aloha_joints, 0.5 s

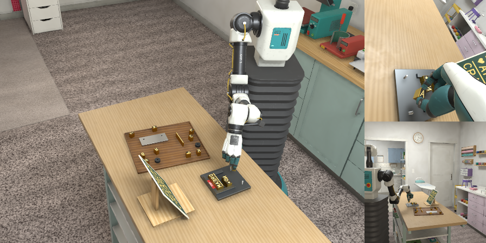R joints 25 1 88 -7 -76 13, 573 -259 80, 0 1 -100, 97 -23 0, 6, tips 16 32 124, 17 62 125, 7 44 63, -10 41 57, -22 41 52. Torso joints 433. Base. Camera 1729 -578 1204, -79 6 -61, 5 100 4
[0.440, 0.019, 1.528, -0.114, -1.330, 0.221, 0.07, 0.016, 0.032, 0.124, 0.017, 0.062, 0.125, 0.007, 0.044, 0.063, -0.010, 0.041, 0.057, -0.022, 0.041, 0.052, 0.433, 0.000, 0.000, 0.000]

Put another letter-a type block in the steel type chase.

[0.524, -0.050, 1.345, -0.542, -1.446, 0.864, 0.00, 0.020, 0.057, 0.114, 0.020, 0.035, 0.114, 0.007, 0.045, 0.063, -0.011, 0.043, 0.056, -0.022, 0.042, 0.051, 0.433, 0.000, 0.000, 0.000]
